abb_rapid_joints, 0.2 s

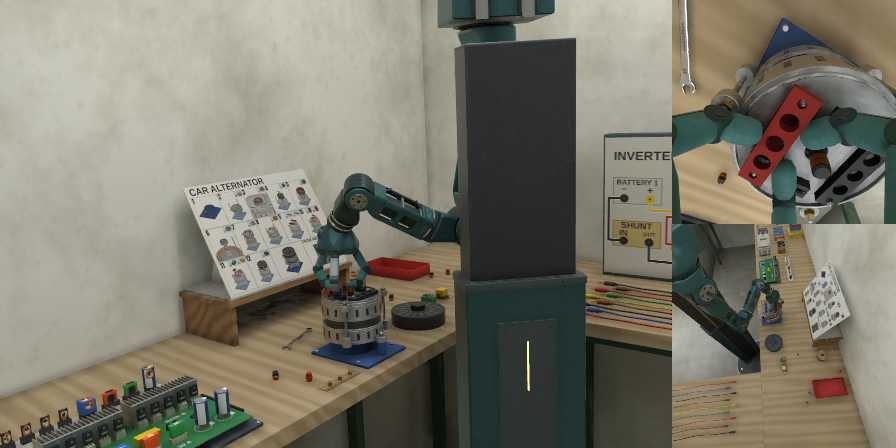R joints -99 3 117 -31 -93 -136, 83 341 134, 0 0 -100, -70 -72 0, 29, tips 0 -26 136, 19 11 135, -18 11 135. Torso joints 821. Base. Camera -1363 408 552, 98 -5 -18, -6 -100 -6
MoveAbsJ [-99.0,2.6,117.1,-30.9,-92.9,-135.9], vmax, fine, tool0;
g_MoveTo 29.2;
Set_thumb [0.0,-26.0,136.2];
Set_index [18.7,10.8,135.0];
Set_middle [-18.3,10.6,134.7];
Set_torso [821.1];
Set_base [0.0,0.0,0.0];

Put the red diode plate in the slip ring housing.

MoveAbsJ [-99.0,2.6,117.2,-31.0,-93.0,-135.9], vmax, fine, tool0;
g_MoveTo 43.0;
Set_thumb [0.0,-29.8,136.5];
Set_index [26.9,14.9,136.0];
Set_middle [-26.4,15.6,136.2];
